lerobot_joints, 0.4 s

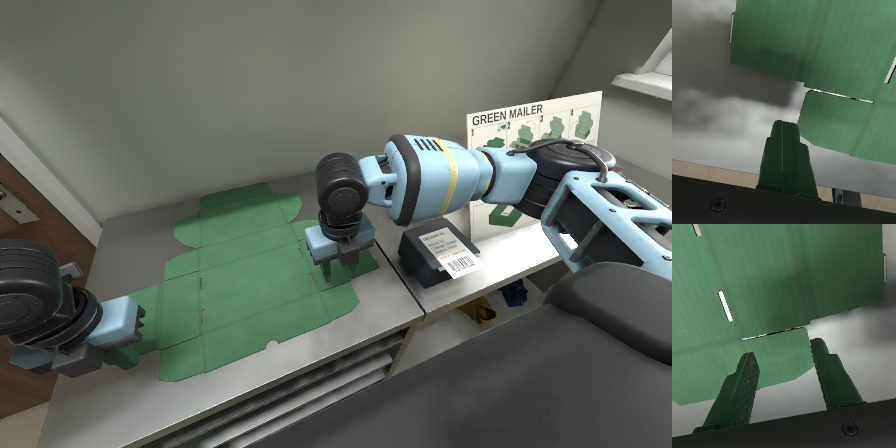R joints 100 39 -88 114 84 -91 75, 420 -150 961, -1 -1 -100, 1 -100 0, 45. L joints 106 52 -95 123 85 -85 72, 392 215 961, -1 1 -100, 0 -100 -1, 0. Torso joints 470. Base. Head -22 45. Camera 147 -30 1392, 65 -27 -71, -38 -93 0
{"right_j1.pos": 100.0, "right_j2.pos": 39.1, "right_j3.pos": -87.6, "right_j4.pos": 114.3, "right_j5.pos": 83.7, "right_j6.pos": -90.6, "right_j7.pos": 74.7, "right_grip.pos": 41, "left_j1.pos": 105.9, "left_j2.pos": 51.7, "left_j3.pos": -95.1, "left_j4.pos": 123.2, "left_j5.pos": 85.3, "left_j6.pos": -85.5, "left_j7.pos": 71.6, "left_grip.pos": 0, "t1.pos": 470.0, "forward.pos": 0.0, "left.pos": 0.0, "turn_left.pos": 0.0, "pan.pos": -22.1, "tilt.pos": 45.1}

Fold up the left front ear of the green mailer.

{"right_j1.pos": 99.2, "right_j2.pos": 24.5, "right_j3.pos": -89.2, "right_j4.pos": 97.6, "right_j5.pos": 82.1, "right_j6.pos": -88.2, "right_j7.pos": 72.9, "right_grip.pos": 82, "left_j1.pos": 103.3, "left_j2.pos": 51.3, "left_j3.pos": -96.5, "left_j4.pos": 122.0, "left_j5.pos": 82.1, "left_j6.pos": -83.4, "left_j7.pos": 71.6, "left_grip.pos": 0, "t1.pos": 469.9, "forward.pos": 0.0, "left.pos": 0.0, "turn_left.pos": 0.0, "pan.pos": -22.1, "tilt.pos": 45.1}
